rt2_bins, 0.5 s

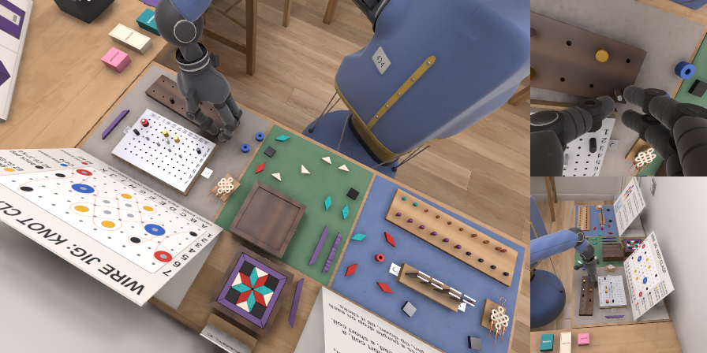R 660 -74 45, -3 25 -97, -67 72 21, 8, tips 0 -16 176, 15 15 178, -15 14 178. Base. Camera 757 255 634, -22 -26 -94, -86 50 6

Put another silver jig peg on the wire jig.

0 128 128 126 128 128 128 255 128 131 129 128 124 128 128 125 129 128 128 128
